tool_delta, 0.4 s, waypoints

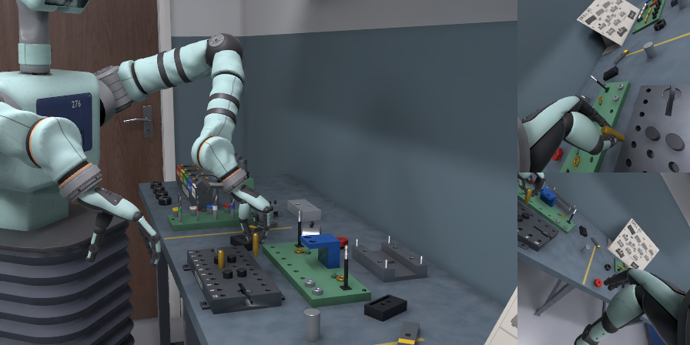R -208 315 904, 0 100 0, 100 0 -9, 81, tips 13 -10 103, 18 89 104, 3 90 105. L -7 401 1266, 0 100 -1, -97 0 23, 3, tips 13 -27 104, 13 -49 105, 5 -37 54. Base. Camera 500, 0 20 98, 100 1 0

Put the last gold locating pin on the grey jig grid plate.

R500500500500500500500t500500500 L518534517501499447497t501491497i502510497m500500501
